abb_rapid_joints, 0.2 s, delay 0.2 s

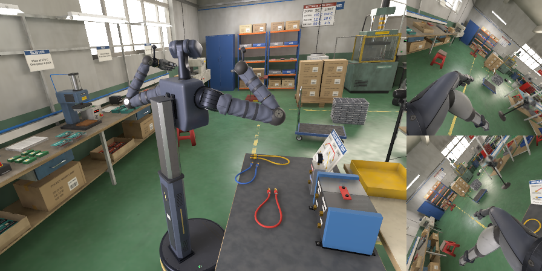R joints 64 41 -19 144 -115 87 -49, 411 -74 672, 23 95 -22, 94 -27 -19, 96, tips 15 -12 123, 24 104 125, 6 106 125, -10 40 66, -21 39 60. L joints 116 136 -40 138 107 -77 100, 227 433 712, 87 -40 -31, -40 -91 4, 96, tips 15 12 123, 21 -106 124, 4 -106 125, -13 -107 122, -28 -104 102. Torso joints 884. Base. Camera -612 -1141 867, 51 77 -38, 82 -57 -6
T_ROB_R: MoveAbsJ [64.0,41.4,-18.7,143.9,-115.4,86.7,-48.5], vmax, fine, tool0;
T_ROB_R: g_MoveTo 96.0;
T_ROB_R: Set_thumb [15.1,-11.7,123.1];
T_ROB_R: Set_index [23.7,104.4,124.7];
T_ROB_R: Set_middle [6.1,105.6,125.3];
T_ROB_R: Set_ring [-10.2,39.9,66.1];
T_ROB_R: Set_little [-21.1,38.8,60.0];
T_ROB_L: MoveAbsJ [116.0,136.2,-40.1,137.9,107.4,-77.3,100.3], vmax, fine, tool0;
T_ROB_L: g_MoveTo 96.0;
T_ROB_L: Set_thumb [15.0,12.0,123.1];
T_ROB_L: Set_index [21.1,-105.6,124.2];
T_ROB_L: Set_middle [4.0,-106.2,125.3];
T_ROB_L: Set_ring [-12.6,-106.9,121.5];
T_ROB_L: Set_little [-28.2,-104.4,102.2];
Set_torso [884.0];
Set_base [0.0,0.0,0.0];

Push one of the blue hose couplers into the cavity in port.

T_ROB_R: MoveAbsJ [63.1,41.9,-18.1,144.0,-115.2,86.2,-49.0], vmax, fine, tool0;
T_ROB_R: g_MoveTo 64.7;
T_ROB_R: Set_thumb [15.1,6.4,124.1];
T_ROB_R: Set_index [23.3,82.3,125.2];
T_ROB_R: Set_middle [6.0,84.7,125.3];
T_ROB_R: Set_ring [-10.3,40.0,65.8];
T_ROB_R: Set_little [-21.4,39.0,60.6];
T_ROB_L: MoveAbsJ [116.0,136.2,-40.2,138.0,107.3,-77.2,100.4], vmax, fine, tool0;
Set_base [0.2,0.0,0.0];
